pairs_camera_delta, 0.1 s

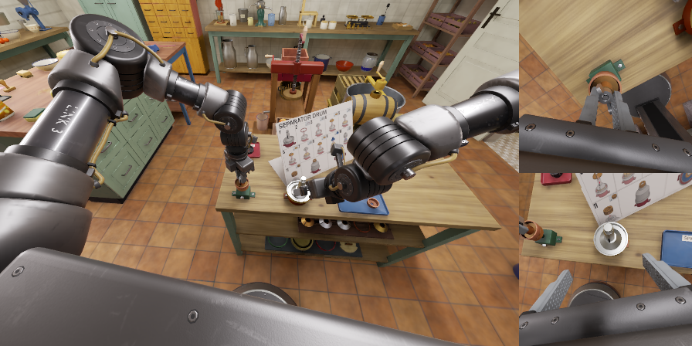R 171 48 534, -12 17 98, 97 -18 15, 110. L -69 17 665, 1 63 77, 65 58 -48, 20. Base. Camera 647, 0 -63 -77

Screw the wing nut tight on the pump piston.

R: position x=+0 y=+0 z=+0 | L: position x=+0 y=+0 z=+0 rotation rx=+0.0 ry=-2.3 rz=-2.9 grip=-20 | base forward=+0 left=+0 turn_left=+0.0
